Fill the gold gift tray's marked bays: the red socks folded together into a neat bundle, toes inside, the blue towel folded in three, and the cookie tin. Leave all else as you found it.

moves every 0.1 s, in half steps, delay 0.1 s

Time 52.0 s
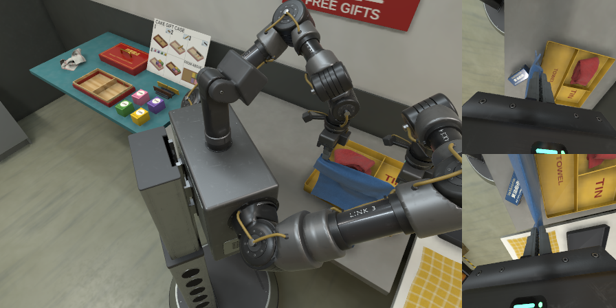C548 R612678373500600500561500579004e590596316 L568678407500600500561500579003e540594461

hold
hold
hold
hold
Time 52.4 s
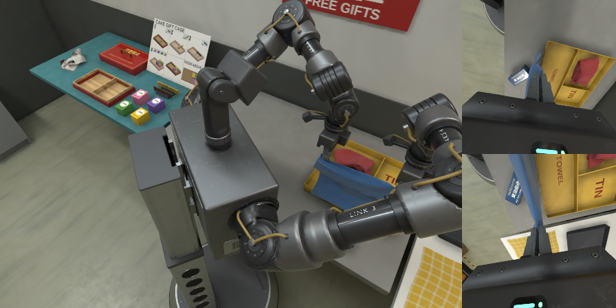C548 R612678373500600500561500579004e590596316 L568678407500600500561500579003e540594461

hold
R500506500 L500506500
R504536500 L504536500
R509570500 L510568502
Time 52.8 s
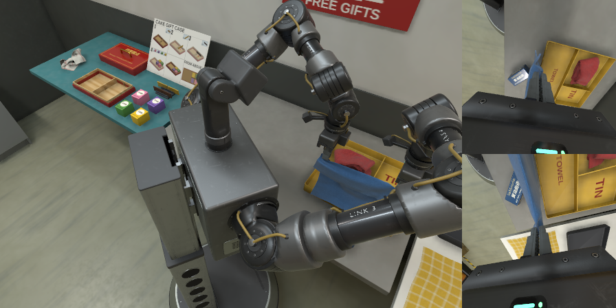C548 R612680373501600500561499579004e591597316 L568680407500600500561500579003e541596461

R520584509 L521582512
R530576525 L529576527
R540560547 L540562547
R546548563 L546550563
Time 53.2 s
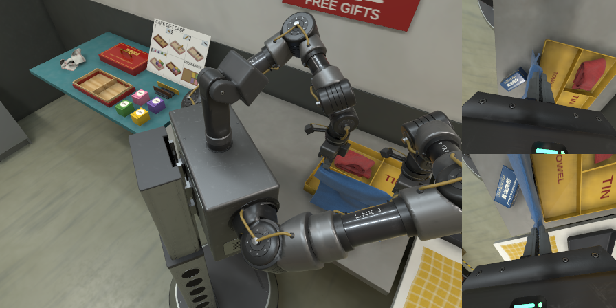C548 R618695377500600500561500579004e597607322 L574695411500600500561500579003e547605464

R549546569 L549546569
R550548567e509538586 L550548567
R552552564e504542586 L551550566
R552552564 L550552563
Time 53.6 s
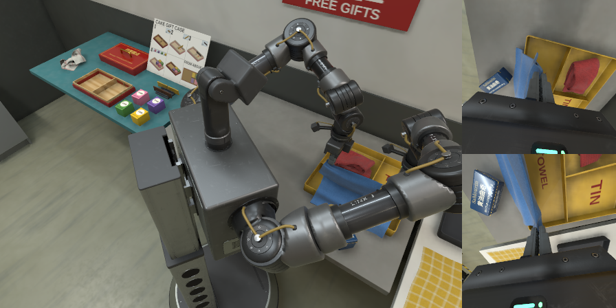C548 R628705390500600500561500579004e599615339 L583705424500600500561500579003e549613471

R548552562 L547552564
R547548564 L546550563
R547548560e490572592 L546548561
R543544555 L545544556
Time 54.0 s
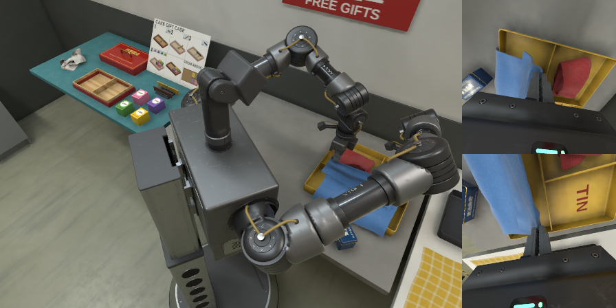C548 R637715403500600500561500579004e598627356 L593715436500600500561500579003e550621475

R528528535 L529528538
R508514511 L508512512
R482514476507500494500e531498428 L481510478507500494500
R464524450514500489500e553498363 L464520450514500489500e511496467
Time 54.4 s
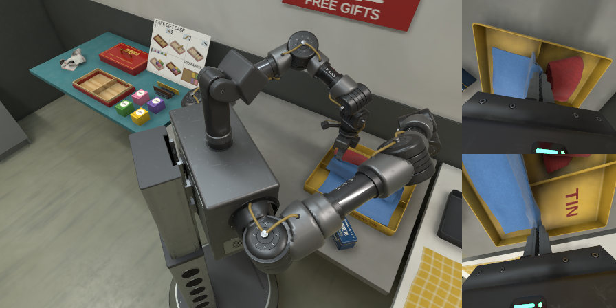C548 R639720406501600501561499579004e597633360 L595720440501600501561499580003e551624475

R457536436519500487500 L453538434519500487500
R455550435519500487500 L453552434519500487500
R455560444518500489500 L455562444517502488500
R457564451517500488500 L458564454515502487500
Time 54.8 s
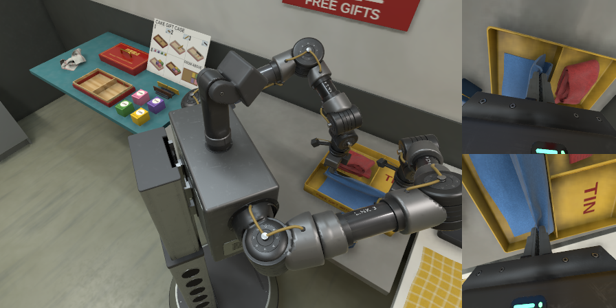C548 R631729394510599513560484578004e606637332 L587729428510599513560484578003e556627465

R457552451514500489500 L458554452513500491500
R458538447511500492500 L458538447511500492500
R469518461509500495500 L469520461
R484508482 L484508482504500497500
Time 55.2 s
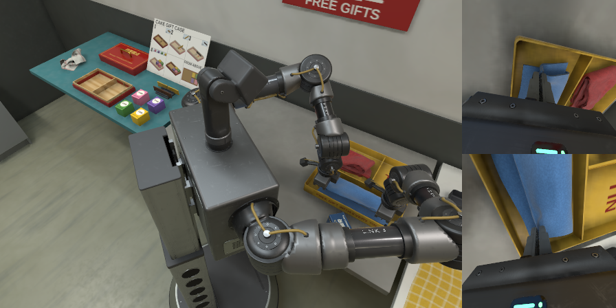C548 R624737385516597520559474577004e607643317 L579737419516597520559474576003e559633452

R496500498500500500500
R501500503
L501500503
hold
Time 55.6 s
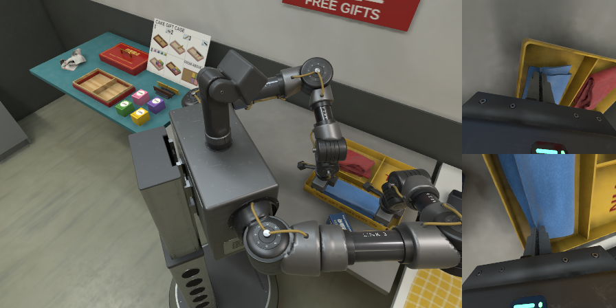C548 R623737385516597520559474577004e607643316 L579737419516597520559474577003e560633451

hold
R500500500
hold
R501500498
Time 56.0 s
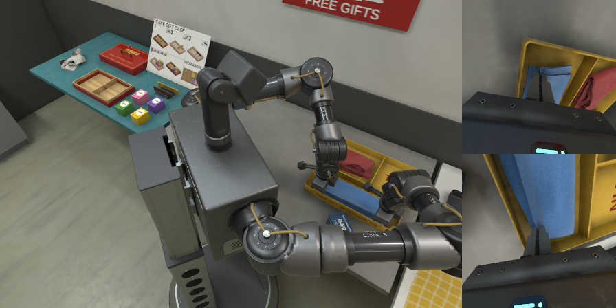C548 R623737384516597520559474577004e607643316 L579737419516597521559474577003e560633451

hold
hold
hold
R500500500500500500522 L499500502500500500523
hold
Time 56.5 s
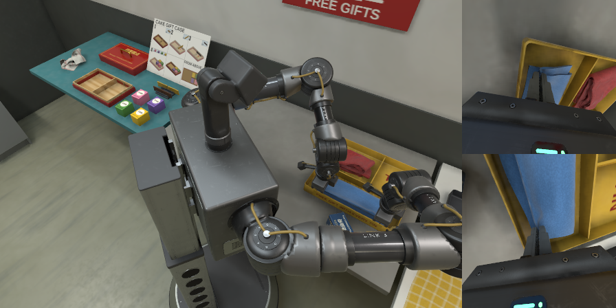C548 R623737384516597520559474577004e607643316 L579737419516597520559474577003e560633451

R500500500
hold
hold
hold
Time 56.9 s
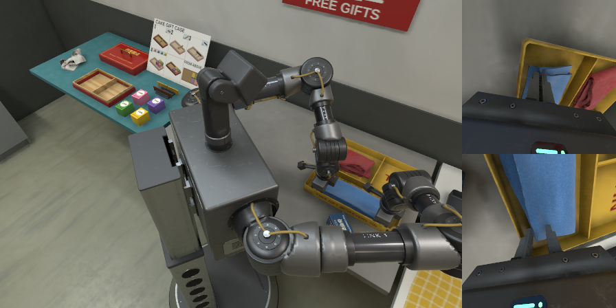C548 R623737384516597520559474577026e607643315 L579737419516597520559474577003e560633452

hold
hold
hold
hold
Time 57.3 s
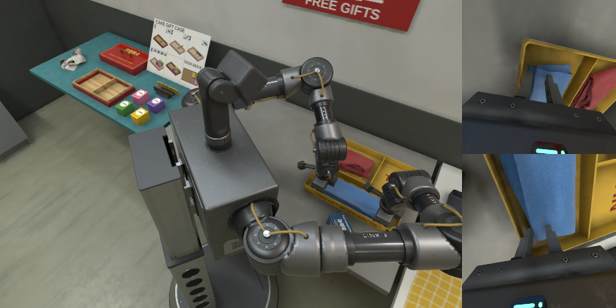C548 R623737384516597520559474577026e607643316 L579737419516597521559474577026e560633451

R498486499 L499488497
R494456493e495464487 L494456493
R490426489e491442482 L491426487
R487412485 L487412485
R488422488 L488424488
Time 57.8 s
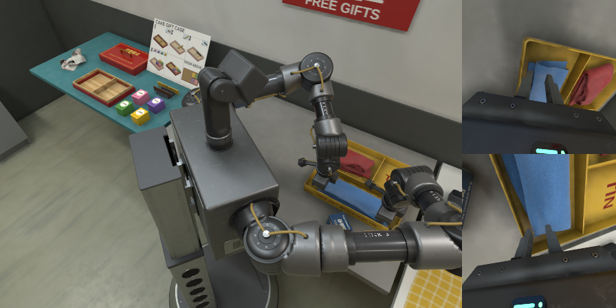C548 R622728383516597521559474577026e606634312 L578728417516597520559474576026e557624451

R494454493 L494454495
hold
hold
hold
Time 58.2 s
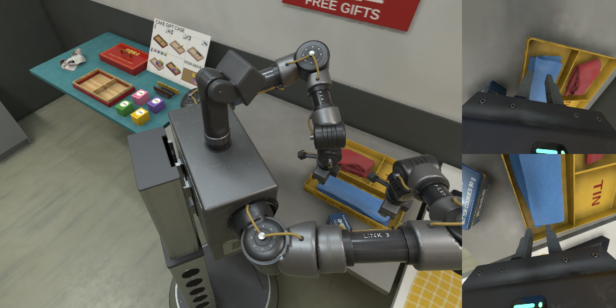C548 R621720381516597521559474577026e605630311 L576720416516597521559474577026e556620451

hold
hold
hold
R499500502
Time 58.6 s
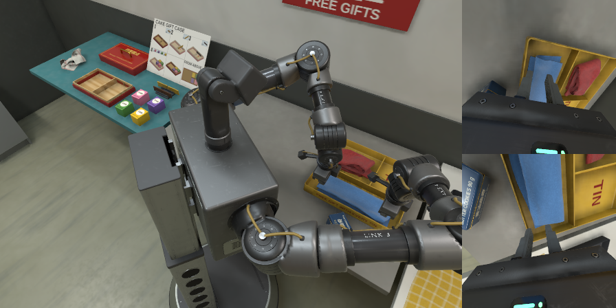C548 R621720381516597521559474577026e605630311 L576720416516597521559474577026e556620451

hold
hold
hold
R477500493498514504510 L484490534497510505513
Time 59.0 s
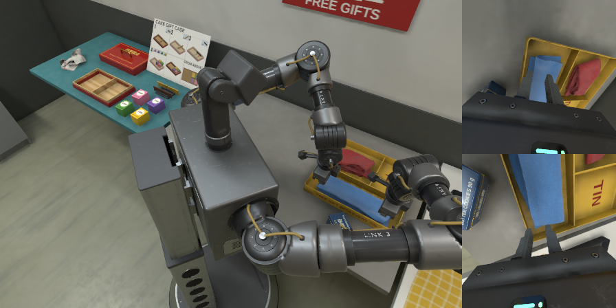C548 R621720382516597520559474577026e605630311 L577720416516597521559474577026e556620451

R456500486494528508520 L470482570494520508525e476474590
R439500485493536510500 L463474593491526509500e462468619
R436500486492536512516 L467474595490528511534e456474618
R437500484492534512500 L475476592492528512500e450482618
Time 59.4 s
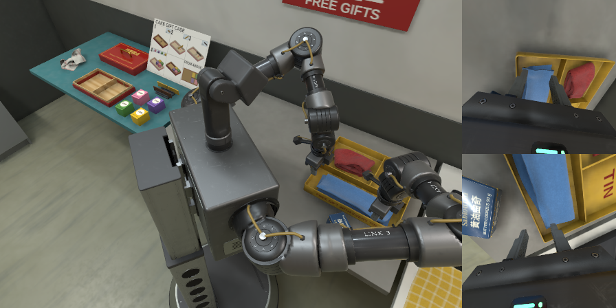C548 R611720379513598514575481563056e605629313 L571716431513598514571481567059e550615471

R440502481492534512510 L480476590492528512517e443486613
R440502481492534512500 L474476589492528512500
R439502485492536512509 L462474595492526512512
R438500487492534512500 L450476594493526510500
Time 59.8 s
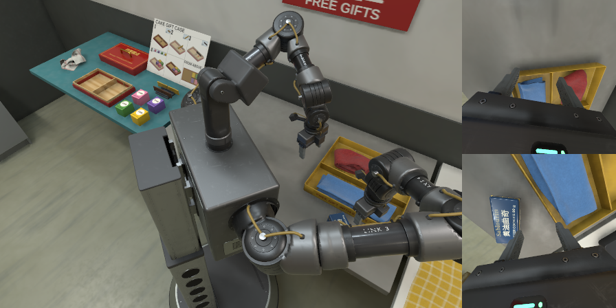C548 R599720375508599507589490545075e605628316 L565711449507600507584490553088e537612493

R439502485492534512509 L440476591493526510512
R440500481494534513500 L434476586493526510500e407492587
R444500483495532511500 L437478579493524510500e408492574
R461500489497522507500 L457486550497516507500
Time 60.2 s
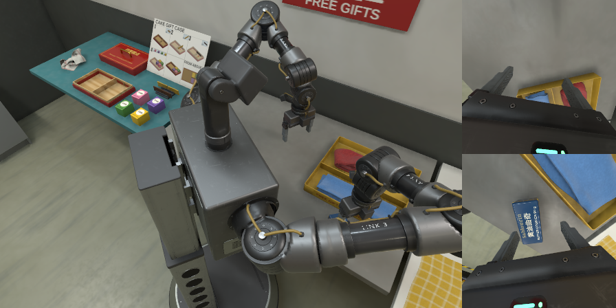C548 R587720372501600501597498524084e605628319 L553707466502600501592498538100e519611510

L481494522
hold
hold
hold
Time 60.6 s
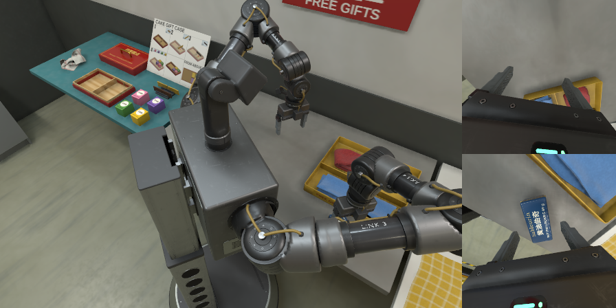C548 R585721372500600500598500519084e605628319 L551706469500600500594500535100e516611512

hold
hold
R499500502 L497498501
hold
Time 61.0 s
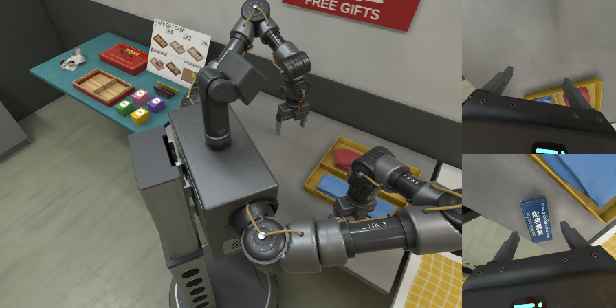C548 R585721372500600500598500520084e605628319 L551706469500600500594500535100e516611512

hold
hold
R497526501e503516512
R497554501500502500500e508536515
